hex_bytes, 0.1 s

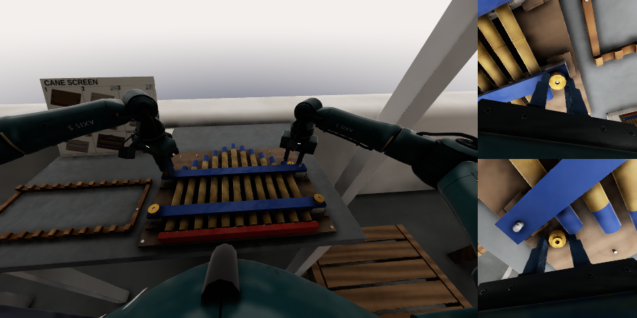R 199 413 440, -1 100 0, -94 -1 35, 34. L -228 362 353, 0 100 -1, -87 0 50, 26. Base. Head -4 42. Camera 429, 0 67 74, 100 0 0

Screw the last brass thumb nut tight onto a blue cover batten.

8017FE806800800800FFF800800800800800800FFF800800800800800
